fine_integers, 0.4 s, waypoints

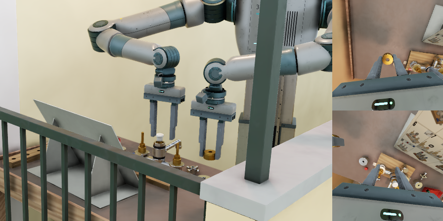R 455 -331 181, 0 0 -100, -18 -98 0, 57. L 556 -156 170, -1 0 -100, -18 -98 1, 39. Base. Camera 2010 23 701, -94 -21 -26, -23 97 4
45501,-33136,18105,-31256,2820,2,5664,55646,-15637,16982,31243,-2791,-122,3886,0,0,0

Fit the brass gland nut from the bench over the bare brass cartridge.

44687,-33209,18452,-31234,2827,-142,5664,54852,-15709,17460,31272,-2801,16,2619,-6928,2807,-1796
